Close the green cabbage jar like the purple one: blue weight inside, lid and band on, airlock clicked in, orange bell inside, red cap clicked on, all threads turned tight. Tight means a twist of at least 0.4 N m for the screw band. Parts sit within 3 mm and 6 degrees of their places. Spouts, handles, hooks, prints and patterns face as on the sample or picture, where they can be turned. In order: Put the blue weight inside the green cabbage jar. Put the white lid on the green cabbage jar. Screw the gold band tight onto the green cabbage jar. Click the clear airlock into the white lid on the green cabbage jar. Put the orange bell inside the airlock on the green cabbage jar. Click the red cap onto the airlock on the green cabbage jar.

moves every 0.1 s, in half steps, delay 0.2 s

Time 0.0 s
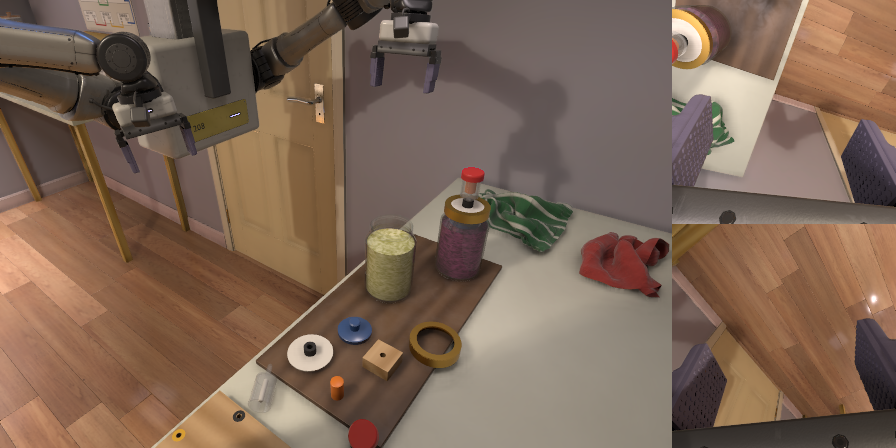C532 R418574425512599497415509449094e333516411 L530549448492599489411498546094e513517531

hold
B505500500
B516500500
B532500500
B546500500
B555500500
B558499500
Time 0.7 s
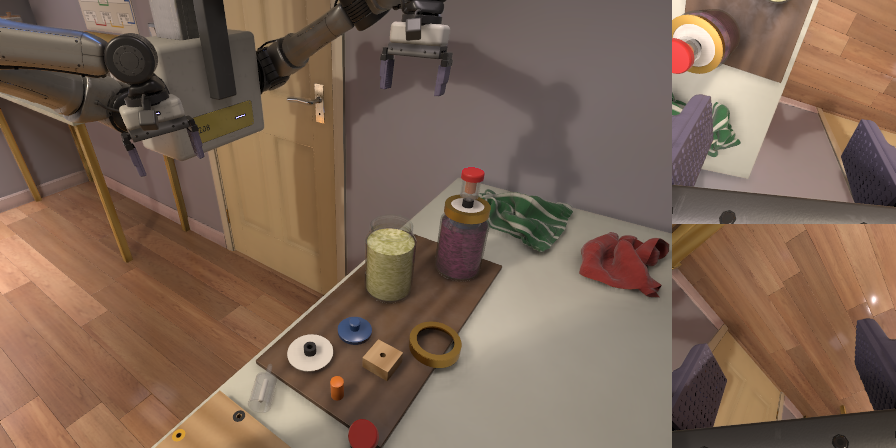C532 R427574419512599497415509448094e342516404 L539549441492599489411498546094e522517524

B555499499
B547500499
B533500500
B516500500
hold
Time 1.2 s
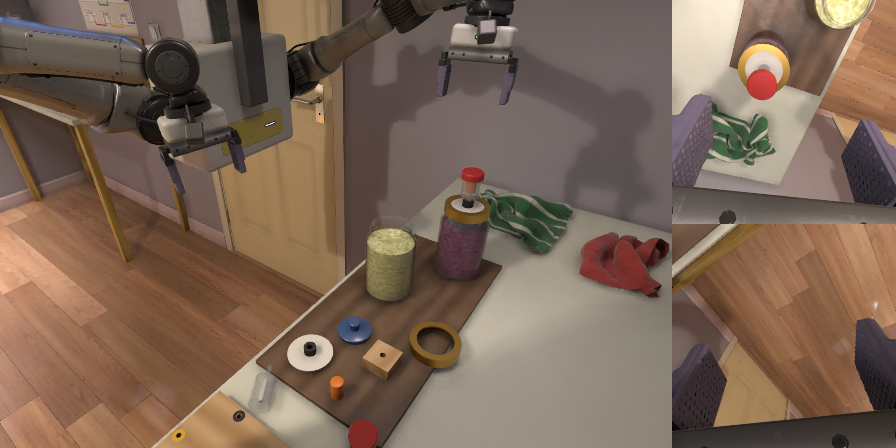C532 R449574402513599497415509449094e363516389 L560549425492599489411498547094e542517508

hold
hold
hold
hold
hold
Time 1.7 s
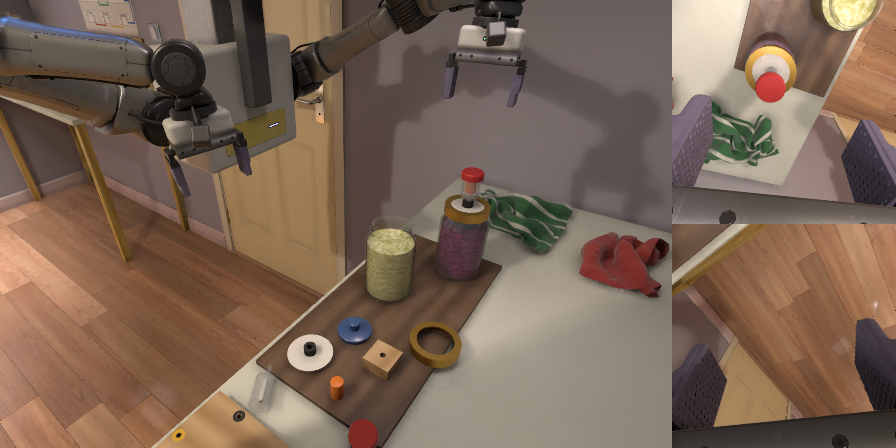C532 R448574402512599497415509449094e363516388 L560549424492599489412498547094e543517507

hold
R500500497
R496500492498502499500
R492502484498504496500
R489504477499504494500
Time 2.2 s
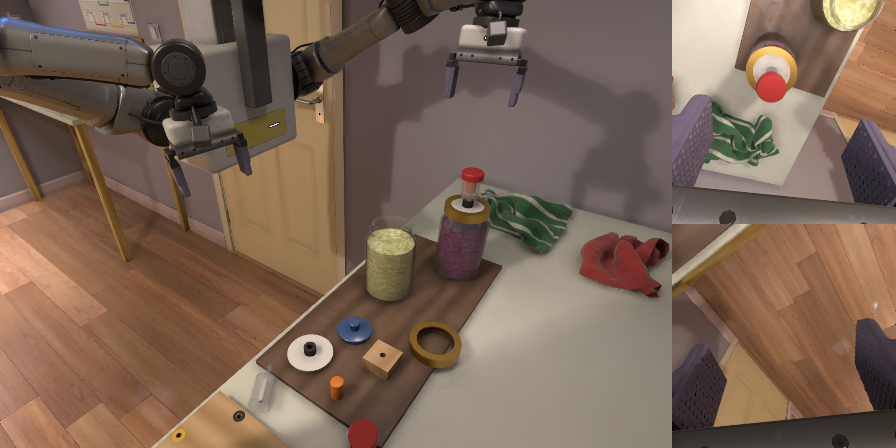C532 R448574401513599496414509449094e363517388 L560549424492599489412498547094e543517507

R486504471499504494500e470534498
R483506466497506493500e466538500
R481510464496506492500e463550496
R482516463496504492500e467564491
R485522462497504490500e470572491
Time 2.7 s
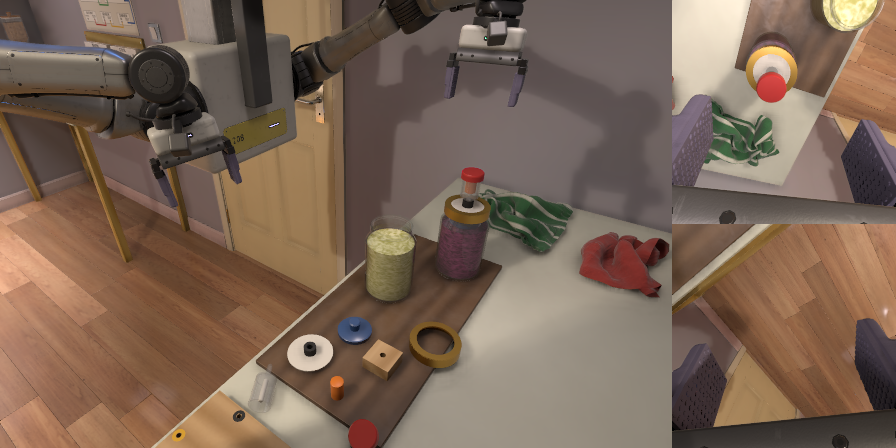C532 R444576394519598494413514453094e355527387 L560549424492599489412498547094e543517507

R489526463497504490500e476580488
R496528465499502492500e484584484
R505534469499498492500e497590480
R514536473496496492500e509592477
R525538479495492494500e524592473
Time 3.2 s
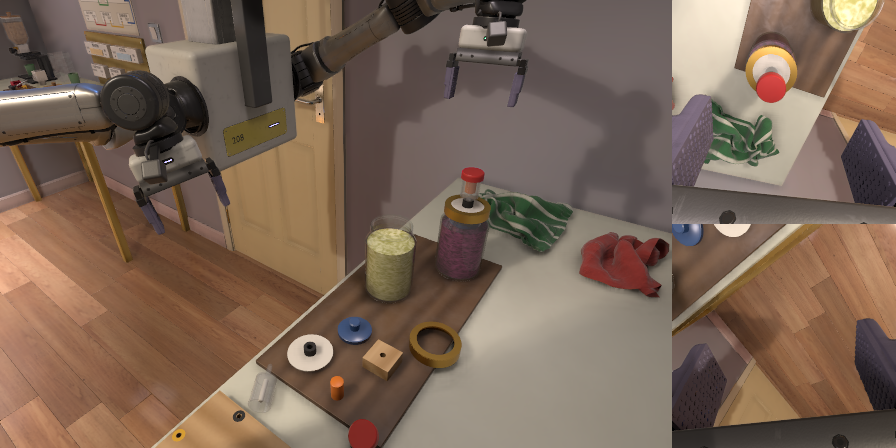C532 R443582384527596492414520454094e349548383 L560549424492599489412498547094e543517507

R538536485495490494500e538588471 Le499500502
R547534492493488495500e548582468
R557526499491486496500e560574467
R562524502490484497500e574562469
R567518509487482498500e578550470
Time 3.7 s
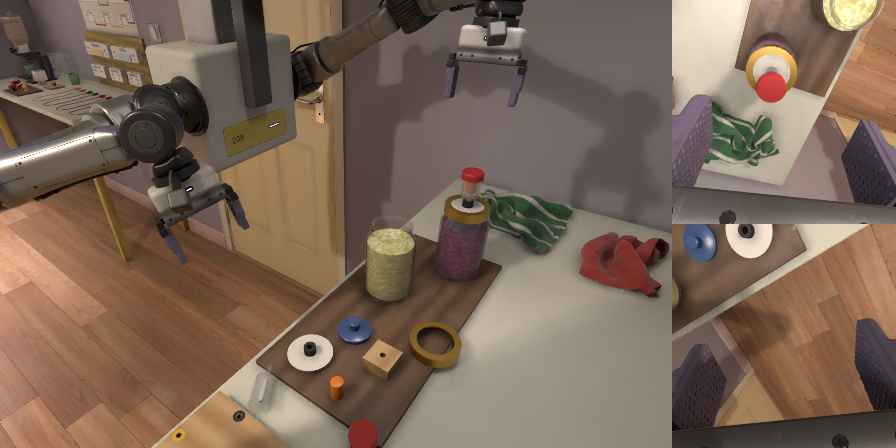C532 R453591381532594490420522445094e360570376 L560549424492599489412498547094e543517507

R570510513484480498500e581536472
R569502517483480500500e585526474
R566498518483482500500e579514478
R560494518483484500500e576504483
R555492519483486500500e569500485
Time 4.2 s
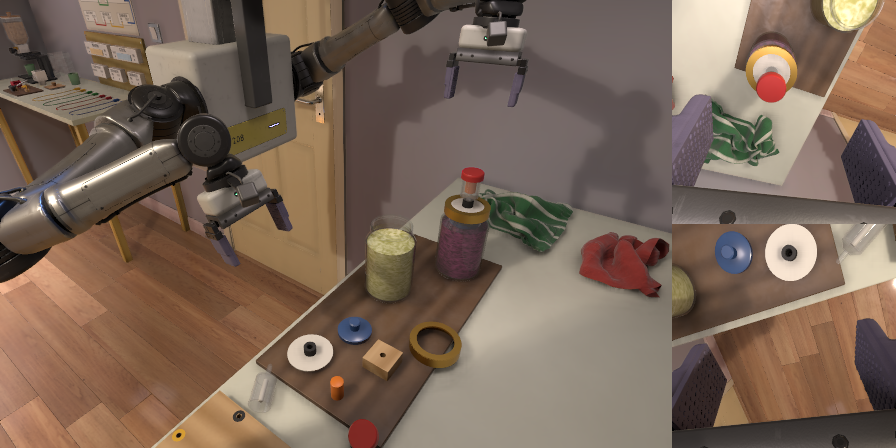C532 R471594385535592483431513429094e381579369 L560549424492599489412498547094e543517507

R548490519483486500500e560494488
R540490516484488501500e553492491
R531490512487492501500e543492494
R523492509490494500500e534494497
R515496506e517496497
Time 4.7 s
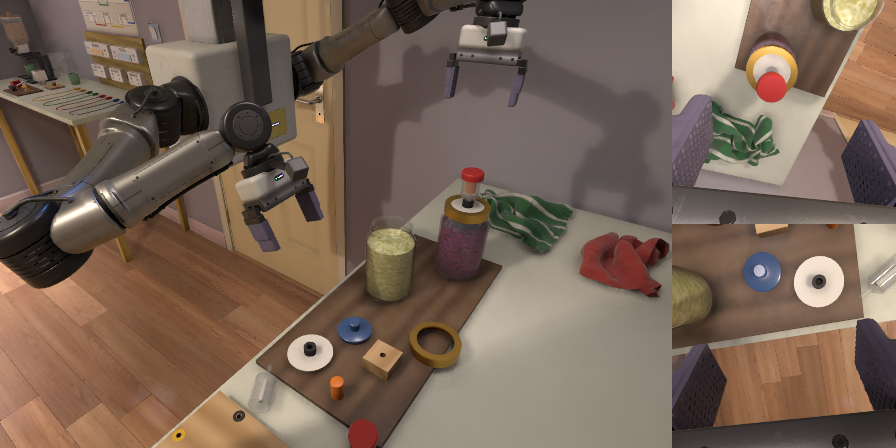C532 R482591389537589474439502421094e397578366 L560549424492599489412498547094e543517507

R508498503498498499500
hold
hold
hold
R500502500500500500466 L500498500
R506510499 L500486500496500502500
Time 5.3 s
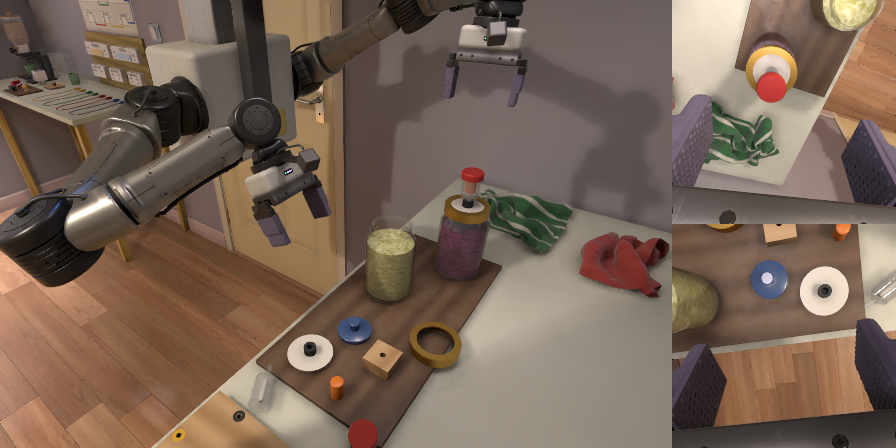C532 R484591390538588472440500420094e399577366 L560549424492599489412498547094e543517507

R513522495 L498472499490498503500
R527540493 L496454499483496507500
R540558489 L491450499474496509500
R549574486498498499500 L480474503470496511500
R554582482 L469512510469494512500
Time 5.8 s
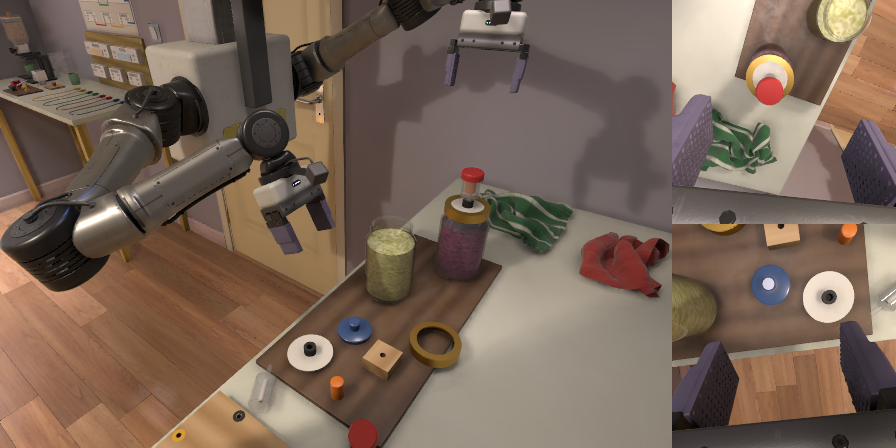C532 R490599388538588472440500420066e402582367 L559541424488597477411499545094e544515512

R554584482 L457554516466494513500
R556584481498500499500 L450580518465494514500
R552580483 L446596521465496514500e550544585
R543570489 L447598519465496514500e541546573
R526552491 L450602518464494513500e536552563
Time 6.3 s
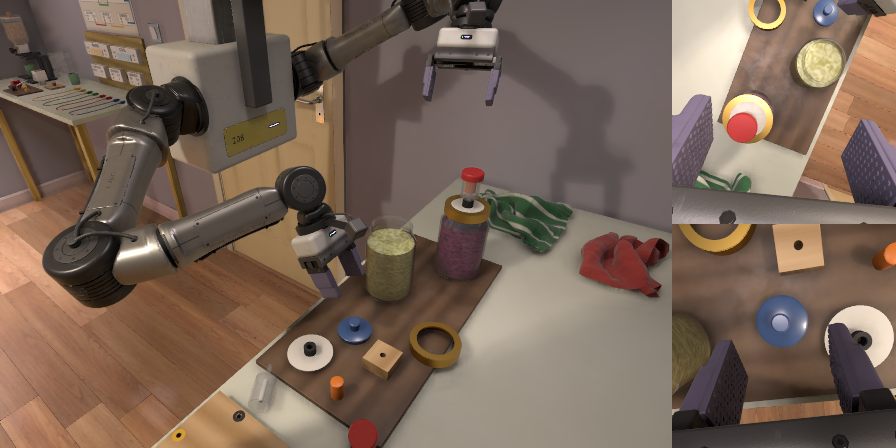C532 R504620383538588471441500419060e410592370 L548554428480584449408502540094e556521533

R511534495 L454602516462494515500e530554551
R501516498 L457604511462494515500
L463602508465496514500
L469584505472496512500
L476566503477496508500
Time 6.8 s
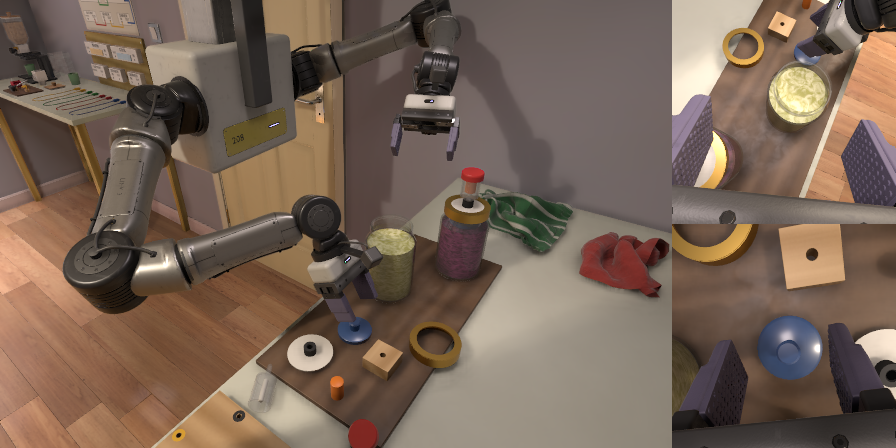C532 R507628383539588471441500419060e412596371 L537581431474560424406503534094e563533544

L480556501480498508500e472440453
R501500498 L482562502479498509500e471452438
L486580500472496512500e498520447
L485598497466494513500e531608470
L483606496465494512500e546668498
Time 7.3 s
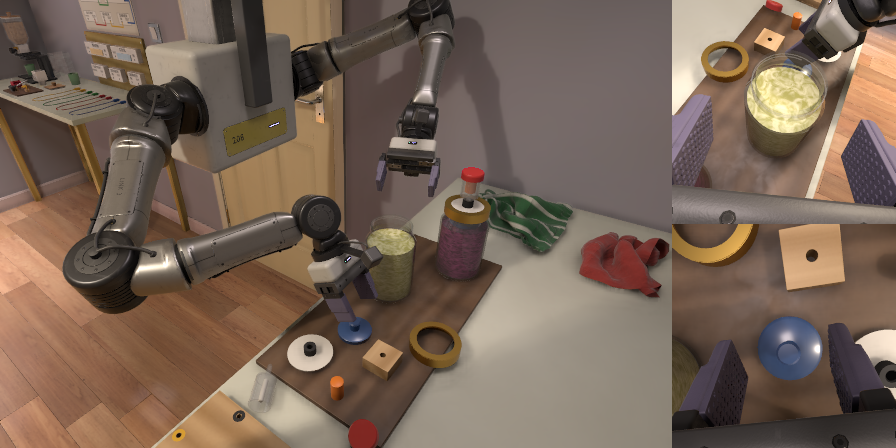C532 R507628382539588471441500419060e412596371 L531599432472540413405502531094e560528534

L486598492467494511500e538686519
Re500498500 L487584484473494510500e518674516
L489564475477496508500e500630497
R500500500 L489536467487498505500e492572480
L491514471e491530474
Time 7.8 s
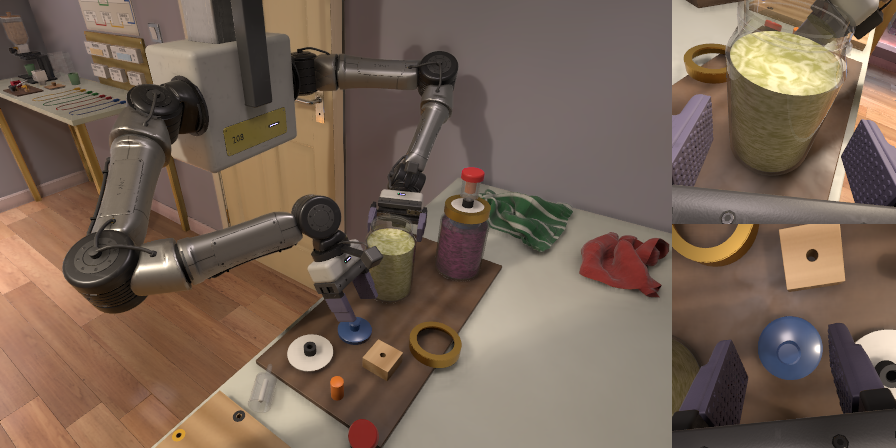C532 R507628382539588471441500419060e412596371 L527622428474513404404500526094e567570534

L497502483e496506485
hold
hold
hold
R501512498500500500476
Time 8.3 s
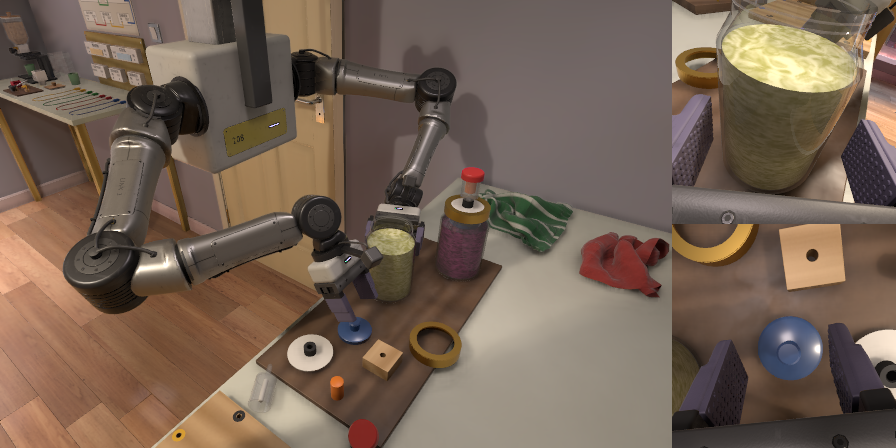C532 R507628383539588471441500419060e412596371 L526624425474511404404500526094e566573531

R503524500
R502538501
R502542501 L500500500
R500538500
R500530500
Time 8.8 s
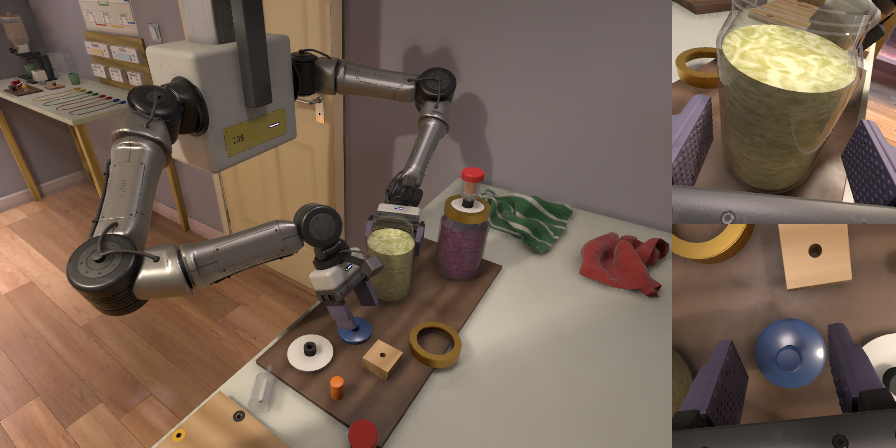C532 R508635382539588471441500419050e412599372 L526624424474511404404500526094e566573531

R500518500
hold
hold
R500498500498500499478
hold
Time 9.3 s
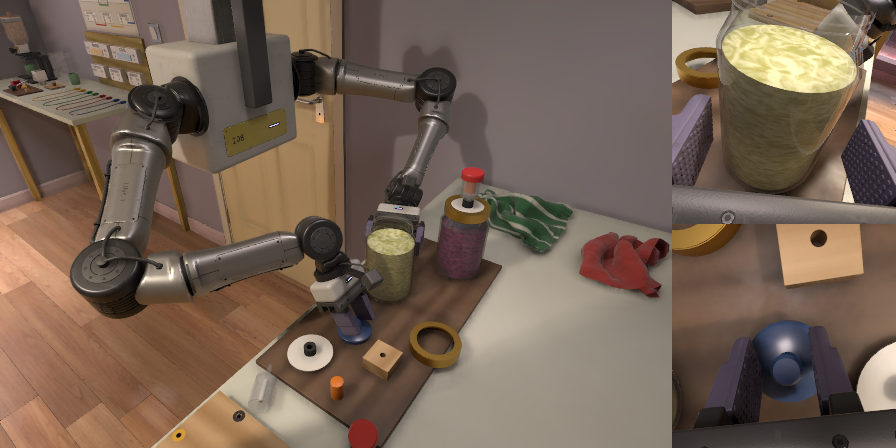C532 R508639382539588471441500419036e411601373 L526624424474511404404500526094e566573531

R500500500
hold
hold
hold
hold
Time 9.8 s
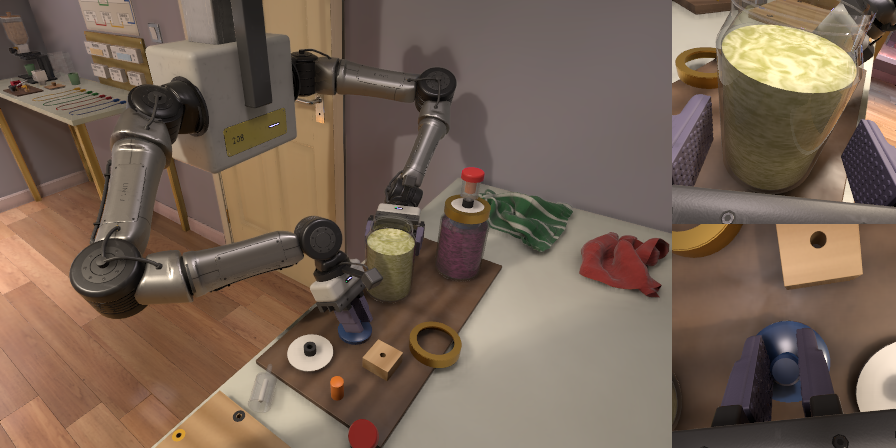C532 R508639382539587471441499419021e411601373 L526624424474511404404500526094e566573531

R500500500502500501492
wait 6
R500488500500498500500
R500470500500496500500
R501438498500494500500e502466487
R502412501500492500500
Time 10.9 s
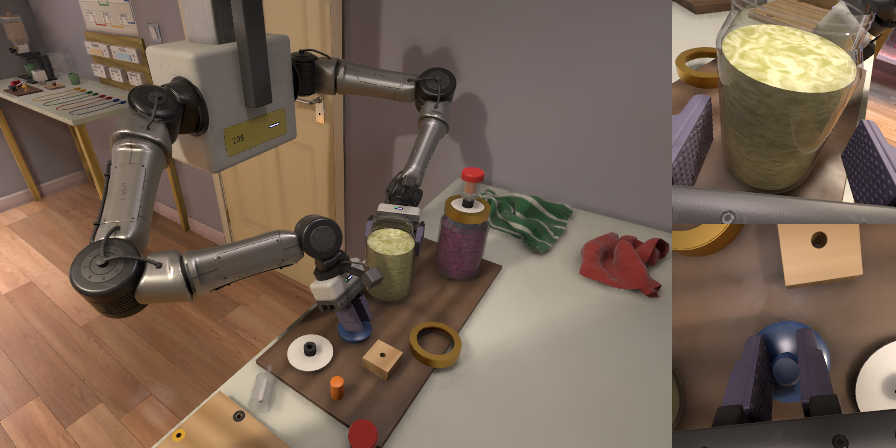C532 R508636382539588472442500419021e411600372 L526624425474511404404500526094e566573531

R503394502500490500500
R504388508500488500500
R513388519500488500500
R522392535500486500500
R533408553500484500500
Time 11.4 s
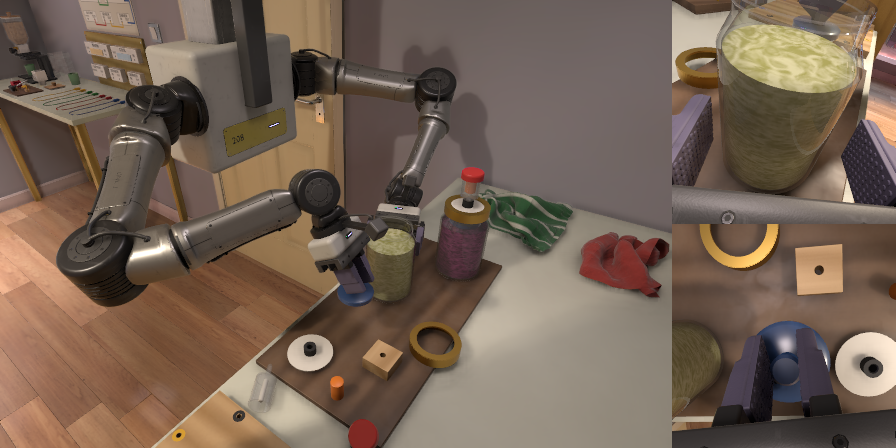C532 R509610384542588475450500414021e415588369 L526624424474511404404500526094e566573531

R543422570500484500500
R553448584500486500500
R557468592500488500500e591480523
R553488587500488500500
R544500573500490500500
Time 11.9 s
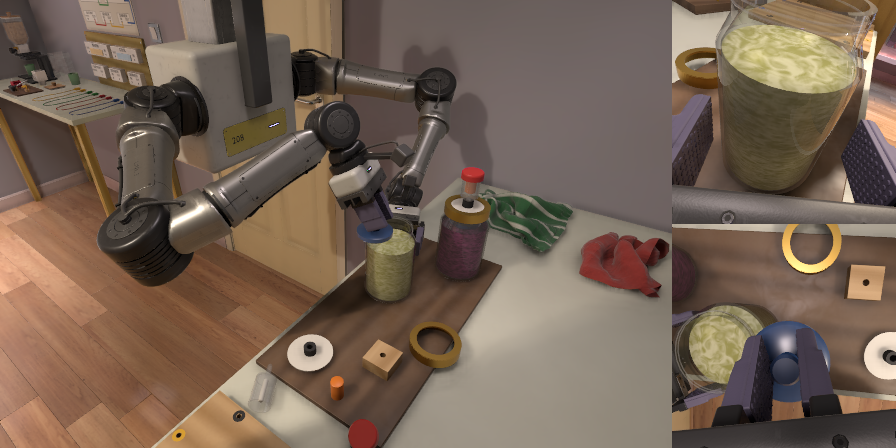C532 R520593403544588481461499408021e435581372 L526624424474511404404500526094e566573531

R528514547
R514520522
R503516507
hold
R500500500
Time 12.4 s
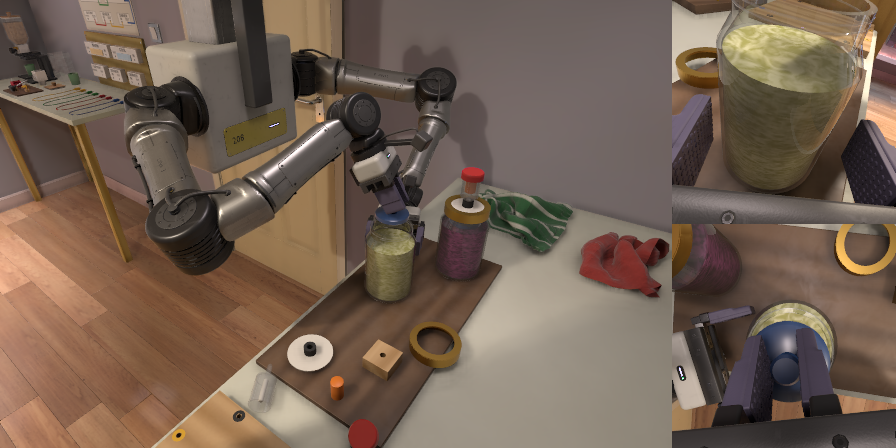C532 R527595414545588483465499406021e444582376 L526624424474511404404500526094e566573531

hold
R501502498
R501512498500498500500
R503524500
R501534498
R500538500
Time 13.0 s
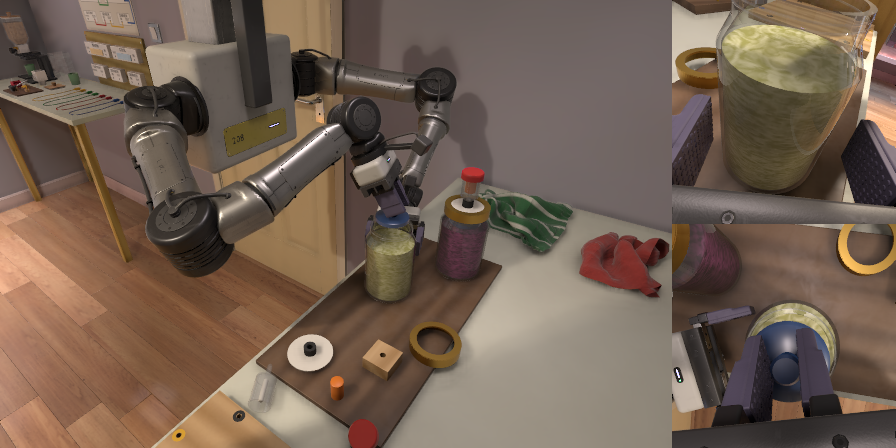C532 R527598414545588483466499406021e444584376 L526624424474511404404500526094e566573531

R500538500
R500536500
R500530500
R500520500500500500510
R500510500500500500507
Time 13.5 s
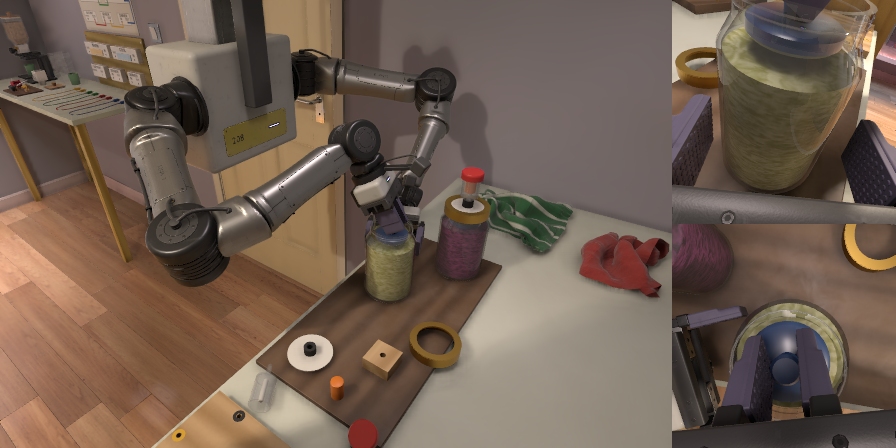C532 R527607414545588483466499406021e442589377 L526624424474511404404500526094e566573531

hold
hold
hold
hold
R500500500
hold
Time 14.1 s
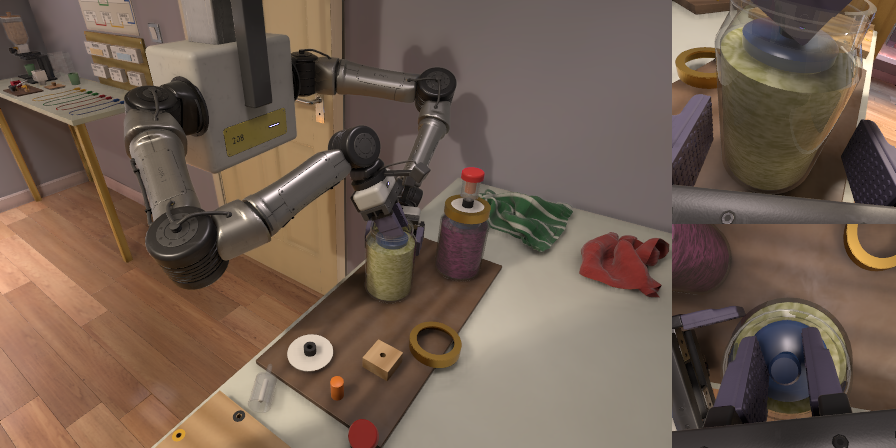C532 R527609414545588483466499406028e441589377 L526624424474511404404500526094e566573531

hold
R500488500
R498472499
R498448496500504500500
R493434490500510500538
R475444473500514500500
R458470453500516500500
R440498433500516500500
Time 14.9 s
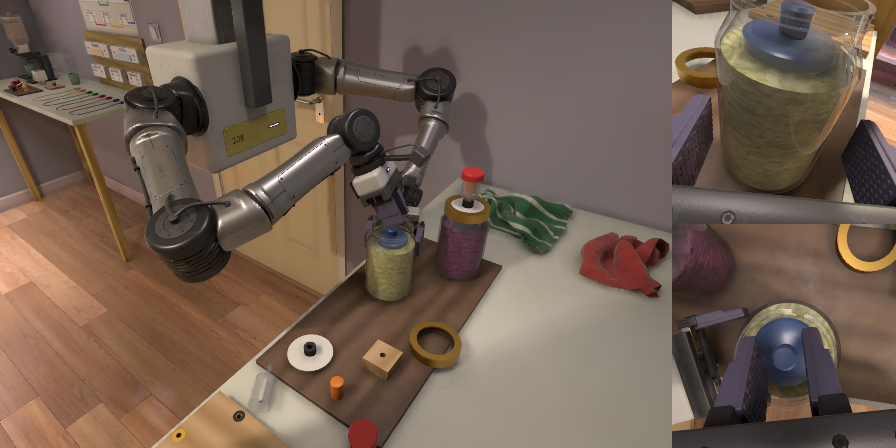C532 R526597412545588481462499407028e442583375 L526624424474511404404500526094e566573531

R431512421500516500500
R425518415500516500500
R425518415500518500500
R425518415500518500500
R425522415500518503500
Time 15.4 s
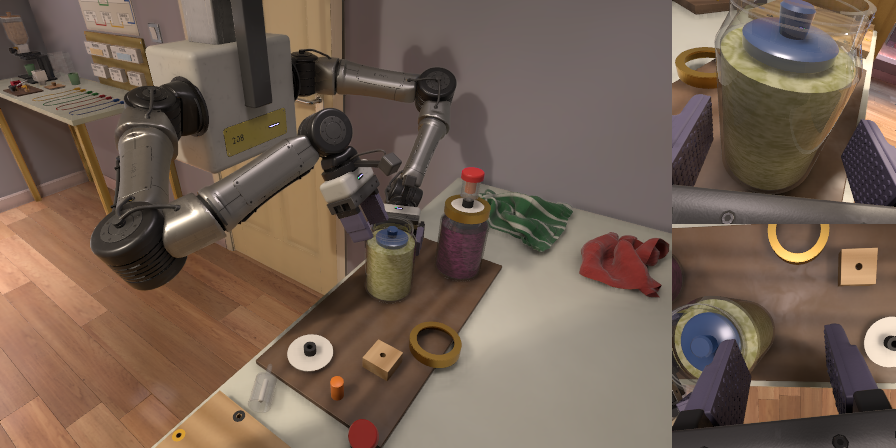C532 R509598394542587475449500414064e419584368 L526624424474511404404500526094e566573531

R428532419502518501500
R433548425500520500500
R449572441500520500500e432506506
R465592460499520502500
R482598480500518500500
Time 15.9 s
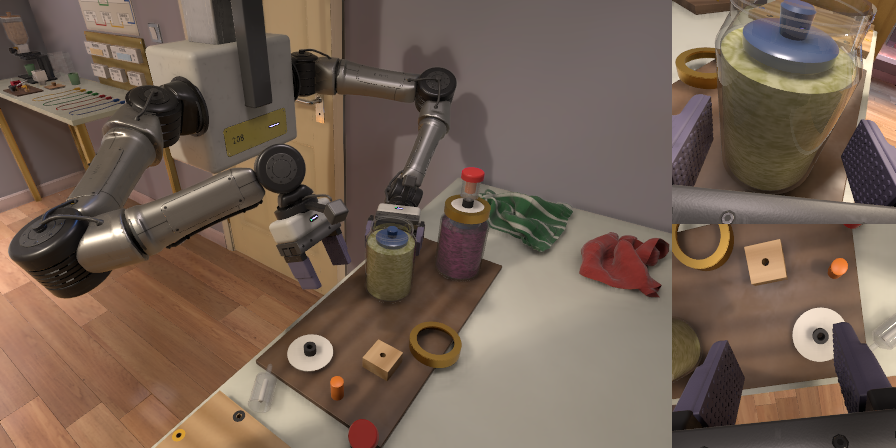C532 R491607373536588469435500424066e396584367 L526624424474511404404500526094e566573531

R493592493500514500500
R500568500
R500544500
R500520500
hold
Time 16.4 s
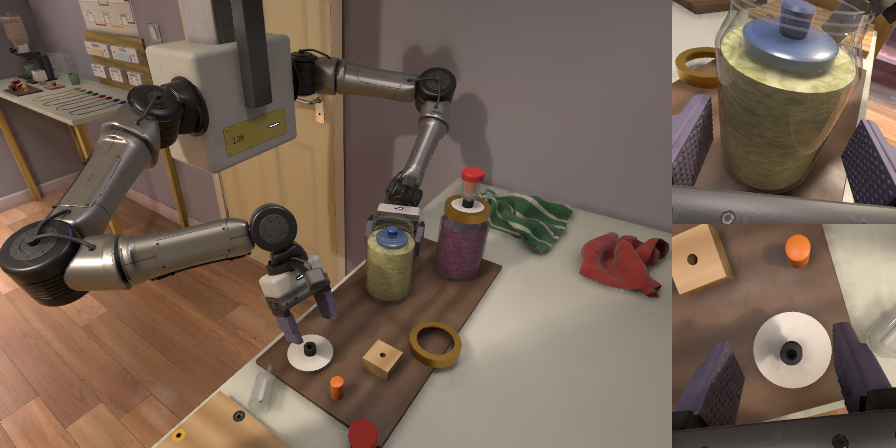C532 R488628369532588465427500432066e393591370 L526624424474511404404500526094e566573531

hold
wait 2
R500510500500500500470
R500522500
R500536500
R500540500
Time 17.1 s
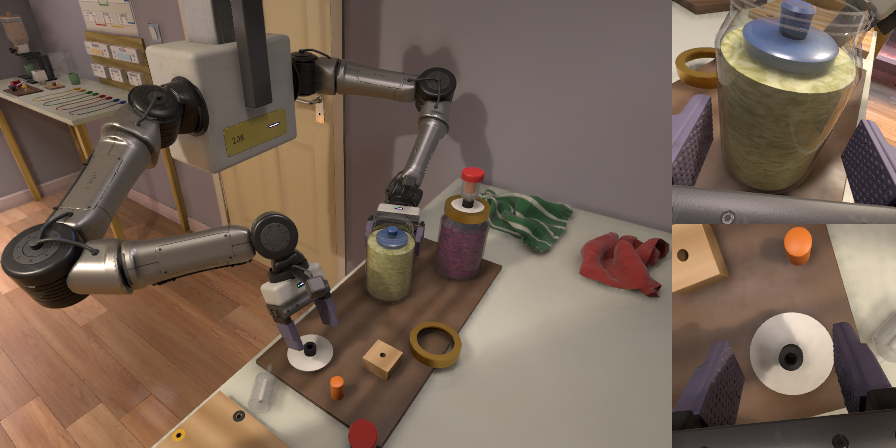C532 R488631369532588465427500432066e393592370 L526624424474511404404500526094e566573531

R500536500
R500528500
R500516500
hold
hold
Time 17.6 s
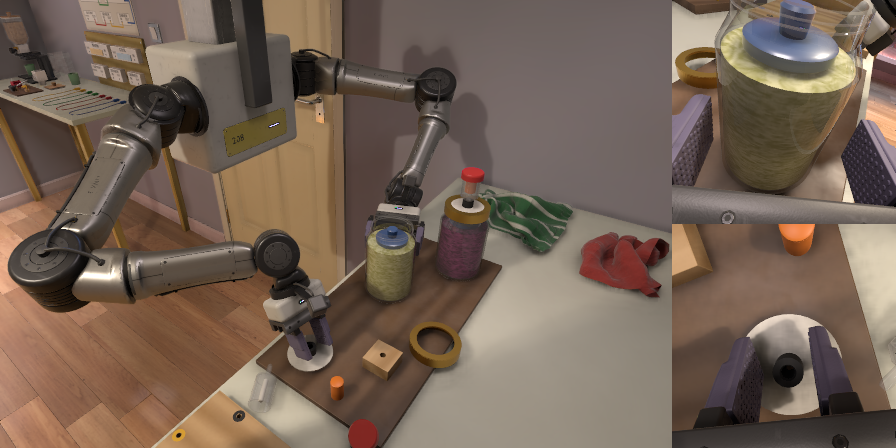C532 R488640369532588465427500432036e392595371 L526624424474511404404500526094e566573531

R500500500500500500479
hold
hold
hold
hold
hold
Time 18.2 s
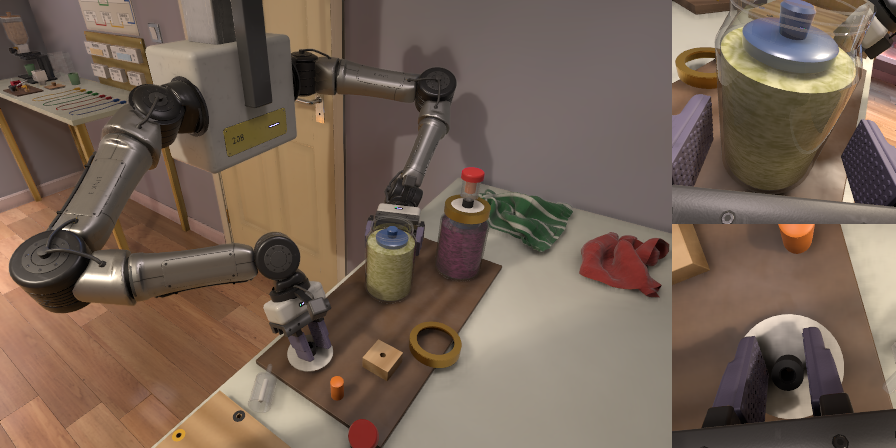C532 R488640369532588465427500432022e392595371 L526624424474511404404500526094e566573531

hold
R500500500500500500491
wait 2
R500486500500498500500
R502468501500494500500
R503438502500486500500
R507414507500480500500e499460487
R519400521500476500500e515458486
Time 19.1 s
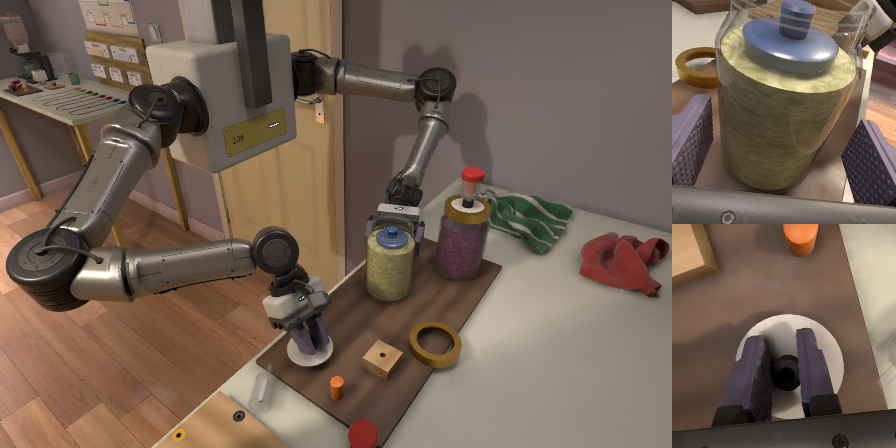C532 R488634369534588466430500428021e392593370 L526624424474511404404500526094e566573531

R535400537500472500500
R553414557500472500500
R562426568500472500500
R567436575502474501500
R569438576502474501500
